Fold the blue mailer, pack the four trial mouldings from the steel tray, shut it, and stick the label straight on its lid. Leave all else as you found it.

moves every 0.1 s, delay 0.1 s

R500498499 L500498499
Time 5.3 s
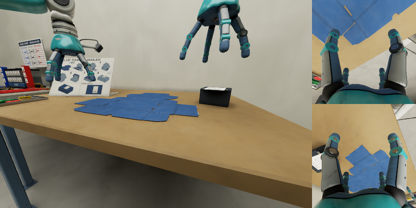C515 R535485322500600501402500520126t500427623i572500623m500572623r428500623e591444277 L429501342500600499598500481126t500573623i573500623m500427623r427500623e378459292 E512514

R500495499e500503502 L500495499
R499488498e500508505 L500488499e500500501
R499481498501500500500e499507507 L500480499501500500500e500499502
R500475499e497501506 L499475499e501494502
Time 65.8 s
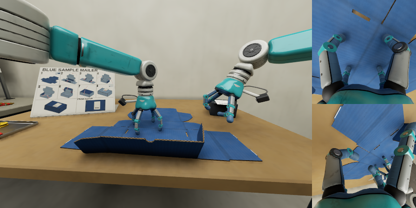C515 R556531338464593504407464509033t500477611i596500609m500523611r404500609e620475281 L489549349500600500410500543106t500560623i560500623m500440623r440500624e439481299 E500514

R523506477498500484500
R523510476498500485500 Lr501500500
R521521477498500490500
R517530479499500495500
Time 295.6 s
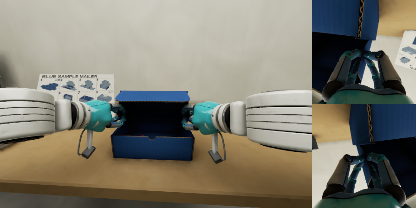C515 R526531332470533590434425506004t500493621i510500622m500511622r492500622e613514274 L469533333537533587434575500003t500508622i509500623m500491623r490500622e381519265 E500514

Rt500504498i493500497m500493497r509500496 Lt500493496i489500493m500514492r513500493
Rt500499500i499500500m500499500r501500500 Lt500495496i491500494m500512493r512500494
Rt500498500i502500500m500502500r498500500 Lt500496497i492500495m500510494r510500495
Rt500497500i503500500m500503500r497500500 Lt500496498i493500496m500509495r509500496
Rt500496500i504500499m500504499r496500499 Lt500497498i494501496m500508495
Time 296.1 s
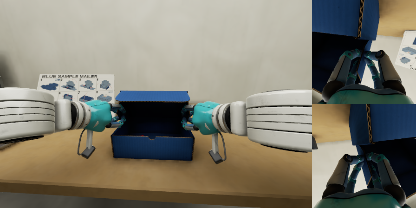C515 R525531331470533589434425505008t500491621i512500623m500513623r490500623e613514274 L469533333538533587434575500004t500508621i509500623m500491624r490500622e381519265 E500514

Rt500491501i509500500m500508500r490500500 Lt500497499i495501497m500508496r508501497
Rt500486501i510500500m500509500r486500500 Li495501497r508501497
Rt500485501i508500501m500507501r486500500 Li495501497m500507496r507501497
Rt500488501r493500501 Li496501498r507501497
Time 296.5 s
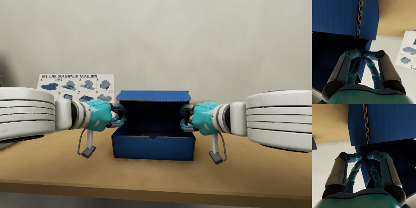C515 R525532331469533589434425505026t500480622i520500622m500520622r480500623e613514274 L469532333538533586434575500005t500509622i509500622m500491624r491500623e381519266 E500514

Rt500496501m500502501r499500501 Li496501498r507501497
Rt500502501 Li496501497r507501496
Rr502500500
Rt500503500m500501500 Lt500497499i496501498r507501497
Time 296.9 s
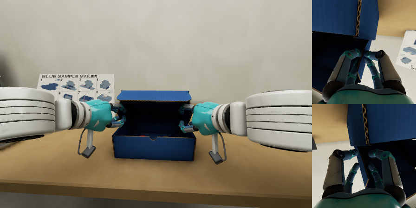C515 R525532331469534589434425505034t500476623i523500623m500523623r476500623e613514274 L469532333538533586434575500005t500508622i510500622m500491624r491500622e381519266 E500514

hold
L500501499
Li496501498r507501496
R500499498499499500500 Li496501498r507501496
R500498495498497500500
R501498489496493500500 Li496501498r507501496
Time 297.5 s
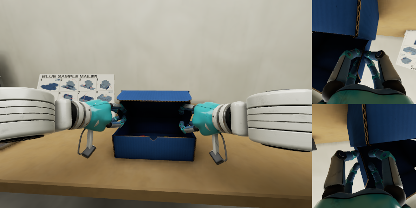C515 R525532330467535588433426505033t500476623i523500623m500523623r477500623e614513274 L470532333538533586434575500005t500508622i510500623m500490624r491500622e381519266 E500514

R502499481494487500500 Li496501498r507501496
R503498477492484500500 Li496501498r507501496
R505498478490483499500 Lt500497498i496501498r507501496
R511495483488486497500 Li496501498r507501496
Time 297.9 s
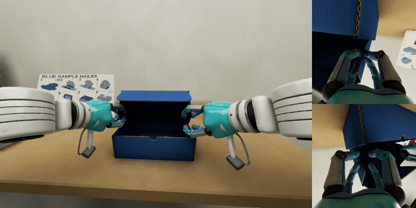C515 R526532322450545574432426499033t500476623i523500623m500523623r477500623e624504270 L469533333538533586434575501005t500508622i510500623m500490624r491500622e381519266 E500514

R521491488485491496500e524447493 Li497501498m500507497r507501497
R521490492487495496500 Li497501499r507501497
R511493496 Li497501499r507501497
Li497501498r507501496
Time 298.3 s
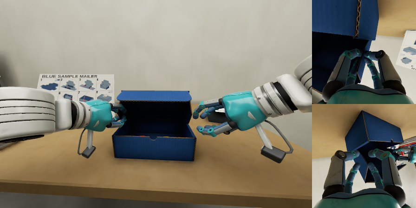C515 R533529318447558562429430504033t500476623i523500623m500523623r477500623e631487268 L470532333538533586434575501005t500508622i510500623m500490624r491500623e381519266 E500514

R500499500 Li496502498r507501496
Li497502498r507501496
R504497501496501499500t500492500i509500500m500508500r492500500 Li497502498r507502496
R511492504489503496500t500484500i517500500m500517500r483500500 Li497502498r507502496
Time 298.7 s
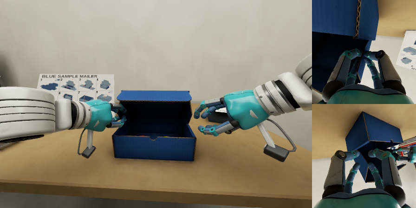C515 R534529318448561559428431508040t500473623i526500623m500526623r474500623e631486268 L470532333538533586434575501005t500508622i510500622m500490624r491500622e380519266 E500514

R516488506485505493500t500476500i525500500m500524500r476500500 Li497502498r507502496
R516487506483506493500t500474500i527500500m500527500r473500500 Li497502499r507502497
R514486504483506493500 Li497502499r507502497
R511484504483505493500 Li497502499r507502497
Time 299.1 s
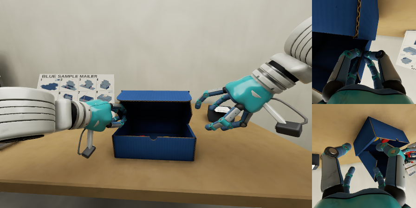C515 R540524320458577548423442527091t500447624i551500624m500551624r449500624e629472270 L470532333538533586434575501005t500508622i510500623m500490624r491500622e381519266 E500514

R508483503483505493500 Li497502498r507502496
R506482501482505493500 Li497502498r507502496
R504481501482506493500 Li497502498r507502496
R502479501483506493500 Li497502498r507502496
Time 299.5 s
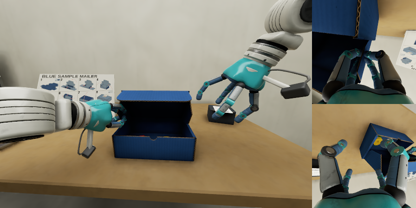C515 R543517321470591529421459547098t500444623i556500623m500556623r444500623e624464274 L470532333538533586434575501005t500508622i510500622m500490624r491500622e381519266 E500514

R500479502483505493500 Li497501498r507502496
R497478503483505493500 Li497501499r507502497
R492478506483505493500 Li496501499r507502497
R487477509483505493500 Li496501499r507502497
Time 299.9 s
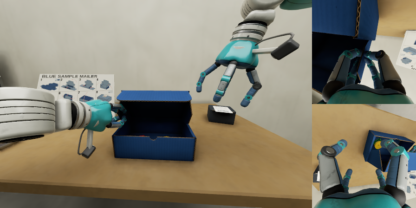C515 R542509322481598506422481560099t500444623i556500623m500556623r444500623e614459281 L470532333538533586434575500005t500508622i510500623m500490624r491500622e380519266 E500514

R482476511483506493500 Li496501498r507502496
R479475513484506492500 Li497501498r507502496
R474478515484505493500 Li497501498r507502496
R467483517485505493500 Li497501498r507502496
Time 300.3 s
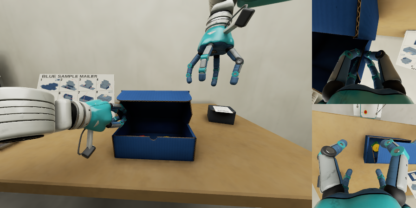C515 R533499327491598482427506568099t500444623i556500623m500556623r444500623e594456291 L470532333538533586434575500005t500508622i510500623m500490624r491500622e381519266 E500514

R470489514489504495500 Li497501498r507502496
R484495507 Li497501498r507502496
Li496501499r507502497
Li496501499m501507496r507502497
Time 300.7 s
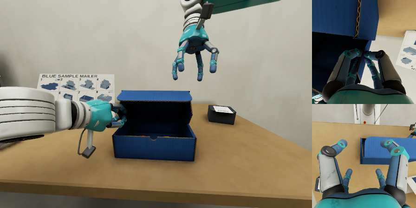C515 R526496330495596473430516569099t500444623i556500623m500556623r444500623e579456295 L469533333538533586434575500005t500508622i510500623m500490624r491500622e380519266 E500514

R500499500500500500500 Li496501499m501507496r507502497
Li496501498m501507496r507502497
Li497501498m501507496r507502496
R501498498 L500500498i497501498r507502497 B501500500
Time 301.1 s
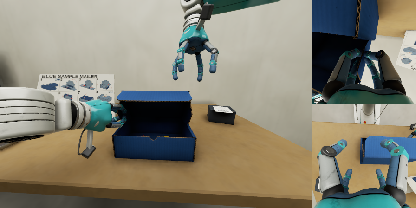C515 R526496331495596472430516569099t500444623i556500623m500556623r444500623e579456295 L470533333538533586434575501005t500508622i510500623m500490624r491500622e381519266 E500514

R501498495e505497498 L500500495i497501498m501507496r507502496 B503500500
R500499492e506496498 L500500492i496501498m501507496r507502496 B506500500
R500499489 L500500489i496501498m501507496r507502496 B510500500
R500498488 L500500487500500500500i496501499m501507497r507502497 B512500500
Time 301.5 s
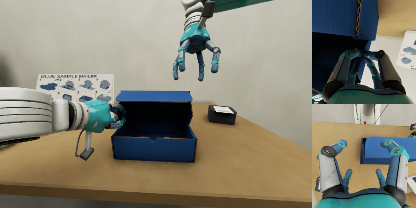C515 R526496328495596473430516569099t500444623i556500623m500556623r444500623e582454294 L470532330538533586434575500005t500508622i510500623m500490624r491500622e380519265 E500514

R500499488 L500500487i496501499m501507497r507502497 B513500500
R499499486 L500500486i496501498m501507497r507502497 B513500500
R500499487 L500500488i496501498m501507497r507502497 B512500500
R500498489 L500500490i497501498m501507497r507502497 B510500500
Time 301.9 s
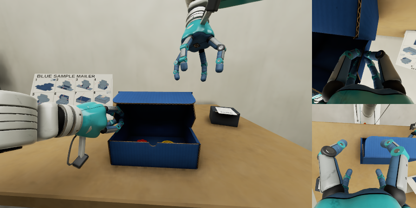C515 R526496322495596473430516569099t500444623i556500623m500556623r444500623e586454293 L470532324538533586434575500005t500508622i510500623m500490624r491500622e380521262 E500514

R500498492 L500500493i497501498m501507496r507502496 B507500500
L500500496i497501498m501507496r507502496 B504500500
L500500498i496501498m501507496r507502496
Li496501498m501507496r507501496
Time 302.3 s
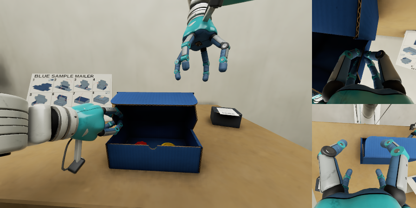C515 R526496321495596473430516569099t500444623i556500623m500556623r444500623e587454293 L470532323538533586434575500005t500508622i510500623m500490624r491500622e379522262 E500514

Li496501498m501507497r507501497
Li496501498m501507497r507501497
Li496501498m501507497r507501497
Li496501498m501507496r507501497
Lt500498499i496501498m501507496r507501496
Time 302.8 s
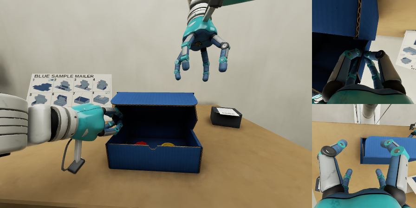C515 R526496321495596473430516569099t500444623i556500623m500556623r444500623e587454293 L470532323538533586434575500005t500508622i510500623m500490624r491500622e379522262 E500514

Li496501498m501507496r507501496
Li496501498m501507496r507501496
L500499499i496501498m501507497r507501497
Li496501498m501507497r507501497
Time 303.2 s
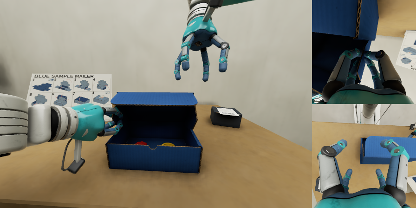C515 R526496321495596473430516569099t500444623i556500623m500556623r444500623e587454293 L470532323538533586434575500005t500508622i510500623m500490624r491500622e379522262 E500514

Li496501498m501507497r507501497
Li496501498m502507496r507501497
Li496501498m502507496r507501496
Li496501498m502507496r507501496
R490501502499501499500 Li496501498m502507496r507501496
R474505508497501499500 Li496501498m502507497r506501497
R463508511496502498500 Li496501498m502507497r507501497
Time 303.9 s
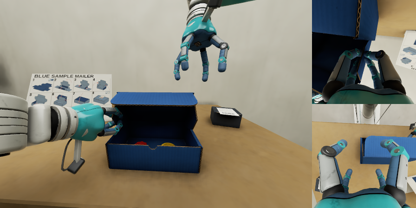C515 R521497322495595471430518569099t500444623i556500623m500556623r444500623e580455295 L470532323538533586434575500005t500508622i510500623m500490624r491500622e379522262 E500514

R461509512496502497500 Li496501498m502507497r506501497
R465513508497502498500 Li496501498m502507496r506501497
R471521503498501499500 Li496501498m502507496r506501497
R481523498499501499500 Li496501498m502507496r506501497
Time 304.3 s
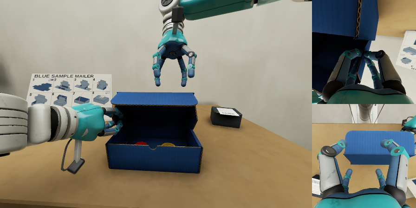C515 R507502326497594466433524570099t500444623i556500623m500556623r444500623e561460296 L470532323538533586434575500005t500508622i510500623m500490624r491500622e379522262 E500514

R492520495 Li496501498m502507497r506501497
R499514494500500500500e505504501 Li496501498m502507497r506501497
R500510495 Li496501498m502507497r506501497
R499505496 Li496501498m502507496r506501497
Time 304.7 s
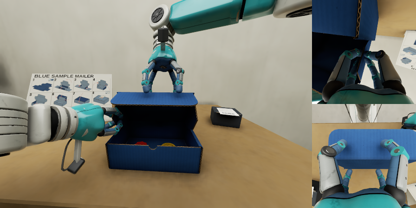C515 R504511324498594465433525570099t500444623i556500623m500556623r444500623e561463297 L470533323538533586434575500005t500508622i510500623m500490624r491500622e379522262 E500514

Li496501498m502507496r506501497
Li496501498m502507496r506501497
Li496501498m502507497r506501497
Li496501498m502507497r506501497
Lt500499499i498500499m501503498r503500498
